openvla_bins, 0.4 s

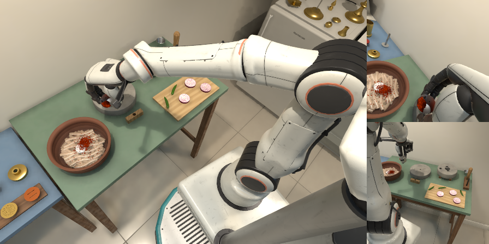R -263 -75 826, -14 46 88, -89 -45 10, 36, tips 21 35 176, 34 91 178, 9 93 178, -14 59 84, -31 58 76. Base. Camera 886, 11 -53 -84

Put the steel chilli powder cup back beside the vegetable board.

179 111 153 92 122 157 40 128 128 128 128 128 128 128 128 128 128 128 128 128 128 128 128 128 128
